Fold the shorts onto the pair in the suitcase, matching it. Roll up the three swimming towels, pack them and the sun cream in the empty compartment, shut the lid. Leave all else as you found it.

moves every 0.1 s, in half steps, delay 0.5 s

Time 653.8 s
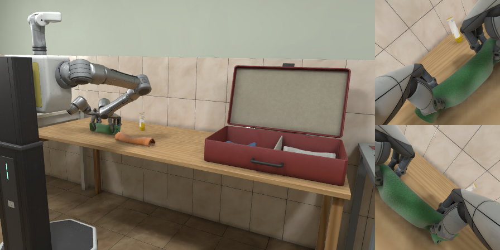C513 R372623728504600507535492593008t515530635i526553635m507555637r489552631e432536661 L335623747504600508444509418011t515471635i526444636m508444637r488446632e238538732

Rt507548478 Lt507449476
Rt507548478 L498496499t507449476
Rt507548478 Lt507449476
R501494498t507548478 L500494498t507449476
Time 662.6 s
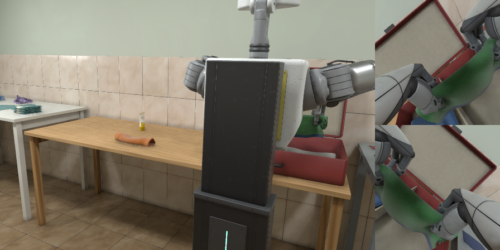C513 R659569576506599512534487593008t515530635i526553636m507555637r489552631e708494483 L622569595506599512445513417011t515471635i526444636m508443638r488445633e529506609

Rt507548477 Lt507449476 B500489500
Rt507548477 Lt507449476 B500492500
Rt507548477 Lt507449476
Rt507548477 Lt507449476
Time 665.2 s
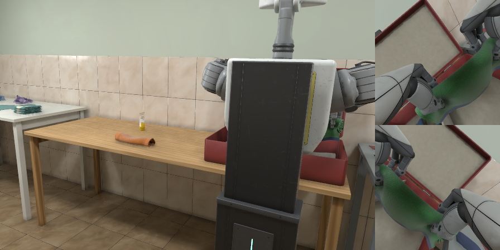C513 R680573577507599514533484593008t515530634i526554636m507555637r489552631e722499481 L643573596507599514446516417011t515471635i526444636m508443638r488445633e544510602

R514528531505498497500t507548477e495522522 L512530530505500497500t507450476
R514532531t507548477 L510532532505500497500t507450476
R514536530506498499500t507548477 L512534532505500497500t507450476
R514536530t507548477i492474486 L512540530505500497500t507450476e509532496
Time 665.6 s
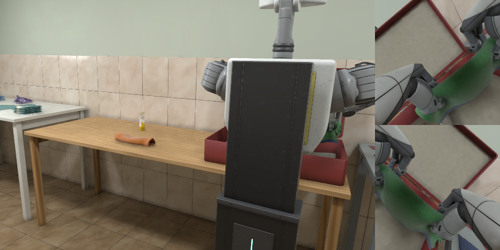C513 R683578586508598517532481593008t515530634i526554636m507555637r489552631e722503486 L646579604508598517446519418011t515470635i526444636m508443638r488445633e545514602

R513538528505500497500t507548477 L509540527t507450476i491529485e509530496
R510540524505500497500t507548477 L508540523505502497500t507450476e511532495
R506544517505498497500t507548478 L504544517505500497500t507450476
R505544511t507548478 L503544512503500497500t507450476
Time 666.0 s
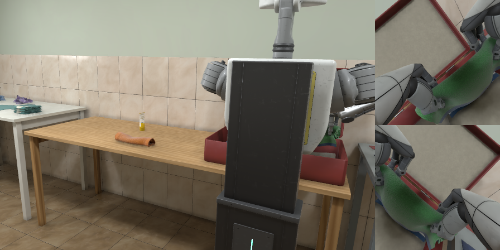C513 R687585593510598519532479592008t515530634i526554636m507556637r489552631e720509490 L649585612509598520447522418011t515470635i526443636m508443638r488445633e546520601

R501544504504500499500t507547478 L499544504503500497500t507450476
R498544499504500499500t507547478e495540503 L496546499t507450476
R497546495t507547478e493536506 L495548495t507450476
R494546491500500500500t507547478 L494544491t507450476
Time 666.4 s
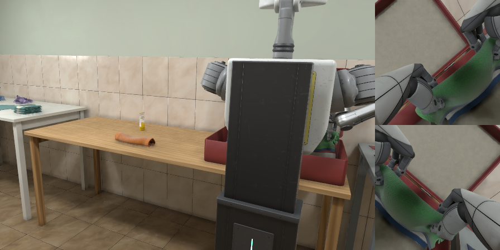C513 R690594599511597522531475592008t515531634i525554636m507556637r489552631e719517494 L653595618511597523447525419011t515470635i526443637m508443638r488445633e549526600

R492542485498500500500t507547478 L490540486498500500500t507450476
R488536478496498501500t507547478 L486536479495500503500t507450476e503516495
R484530469493498504500t507547478 L482532470493502504500t507450476
R483524465493500504500t507547478 L481524468492502502500t507450476
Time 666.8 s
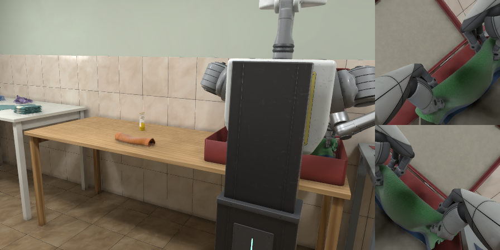C513 R691603601512596524531474591008t515531634i526554636m507556637r489552631e718526495 L653603619512596524448527419011t515470635i526443637m508443638r488445633e550534599

R484520469493500504500t507547478 L482518471492500502500t507450476
R488512478492498502500t507547478 L486512479495500503500t507450476
R492506484494498501500t507547478 L490508484497500503500t507450476
R495502489t507548477e499494504 L493504489496500501500t507450476
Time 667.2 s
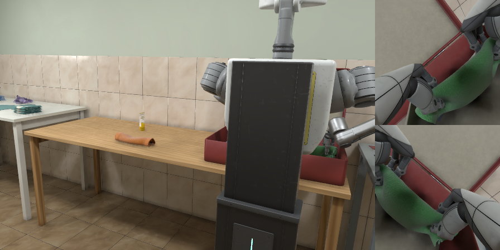C513 R689614598511597522531475592008t515531634i526554636m507556637r489552631e717532495 L652614616510597522448524418011t515470635i526443637m508443638r488445633e550540598

Rt507548477 Lt507450476
Rt507548477 L496498499t507450476
Rt507548477 Lt507450476
Rt507548477 Lt507450476
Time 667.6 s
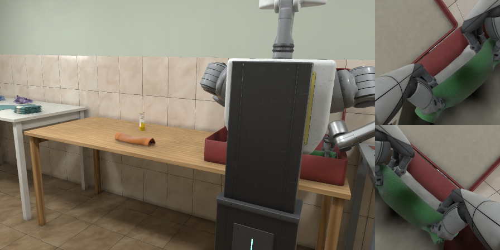C513 R686619592508598517532481593008t515531635i525554636m507556637r489552631e718533494 L649619610508598517447519418011t515470635i526443636m508443638r488445633e549542597

Rt507548477 Lt507450476
Rt507548477 Lt507450476
Rt507548477 Lt507450476
Rt507548477 Lt507450476
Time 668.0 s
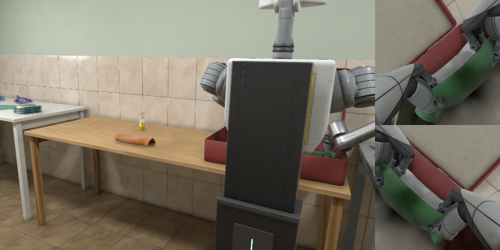C513 R686620590508598516532483593008t515531635i525554636m507556637r489552631e718532494 L648620609508599515447517417011t515470635i526444636m508443638r488445633e548542597

Rt507548477 Lt507450476
Rt507548477 Lt507450476
Rt507548477 Lt507450476
Rt507548477 Lt507450476
Rt507548477 Lt507450476
Rt505542481i494479489m499487492r500498499 Lt506455481i493524489m497514492r501505497
R500498500498500500500t501519494i499502499m500507498r500510501 L498498500498500500500t502479493i498501498m499494498r500488500
R500500500496500501500t498489500i501528502m500529500r500529502 Lt498509499i501473501m500472499r500470500
R498498500496498501500t496478500i502538500m499533499r500533500 L498498500497500503500t497521499i500467499m501469499r500466499
R496498501497498503500t496472499i499532497m498528497r500526499 Lt496526499i499469497m500477497r501475497
R498498500497500503500t497483499i498517497m499514498 L498498500496500501500t497517499i498483497m500486497r500488498
Rt499495500i498503499m500504500r500508499 L498500500496500501500t499505500i499495499m500495499
R498498500498500500500t500501500 Lt500499500i499501500
R498498500496500501500m500499500 L500498498496500501500
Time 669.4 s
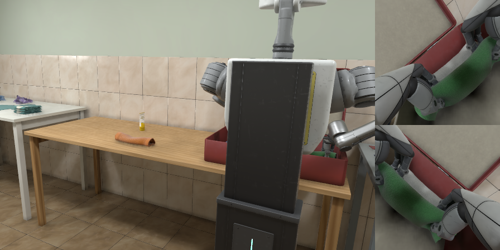C513 R686620590507599514532484593027t515529634i526571638m507574637r489571633e718532494 L648620609507599514447516417029t515472634i527428638m507425637r488425633e549542597

R498498500496500501500i500499500
R496500501496500501500 L498500500496500501500
R498500499496500501500
R498498499 L498498500498500500500e508492500
